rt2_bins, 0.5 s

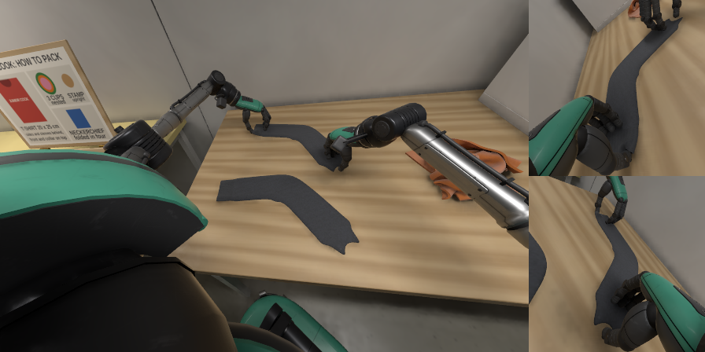R 553 191 817, 3 7 -100, 49 87 7, 39, tips 14 15 125, 21 69 126, 4 70 125, -12 71 122, -28 73 109. L 566 515 816, 4 -4 -100, -74 67 -6, 38, tips 15 -17 124, 21 -70 126, 4 -70 125, -12 -71 122, -28 -74 109. Base. Head 42 39. Camera 157 56 1210, 43 52 -74, 65 -75 -15

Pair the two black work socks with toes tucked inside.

0 131 134 128 131 126 127 201 128 132 128 128 121 128 128 122 128 128 122 128 128 122 128 132 124 127 126 125 128 199 128 124 128 128 135 128 128 134 128 128 134 128 128 134 128 128 128 128 128 128
